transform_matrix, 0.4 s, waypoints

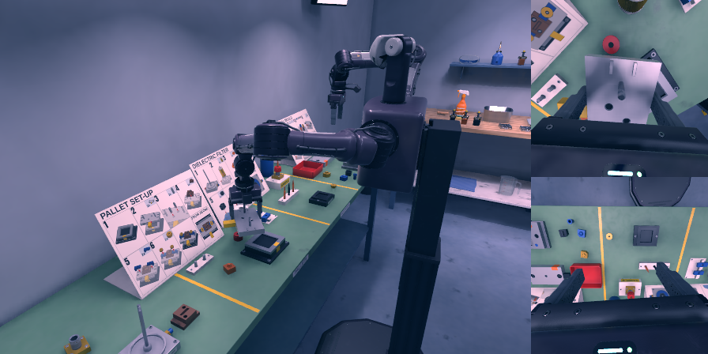R 334 -388 379, 0 0 -100, 0 100 0, 110. L 499 226 131, 1 0 -100, -77 -64 0, 90. Base. Camera -54 1191 766, 40 -83 -39, -90 -43 -2
right matrix: -1.000 0.001 -0.003 0.334 0.001 1.000 0.001 -0.388 0.003 0.001 -1.000 0.379; gripper: 0.110
left matrix: 0.642 -0.766 0.007 0.499 -0.766 -0.643 -0.002 0.226 0.006 -0.004 -1.000 0.131; gripper: 0.090
base: 0.000 0.000 0.000

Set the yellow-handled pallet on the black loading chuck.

right matrix: -1.000 0.000 -0.002 0.334 0.000 1.000 0.002 -0.388 0.002 0.002 -1.000 0.379
left matrix: 0.799 -0.601 0.009 0.493 -0.601 -0.799 0.006 0.225 0.003 -0.010 -1.000 0.130; gripper: 0.076
